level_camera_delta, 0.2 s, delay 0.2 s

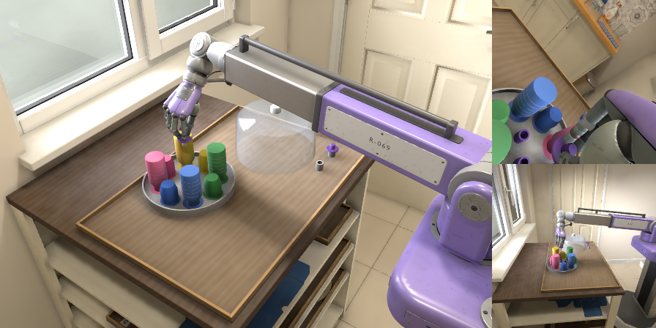R -181 683 1034, -14 99 7, -47 0 -88, 8, tips 15 35 122, 21 58 122, 4 58 123, -13 53 120, -28 56 107. Base. Camera 856, -2 61 79, 100 3 0

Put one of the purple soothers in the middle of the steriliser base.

R499573501501500500492t501509497i500497499m500496499r500500500l500500500 B500500500
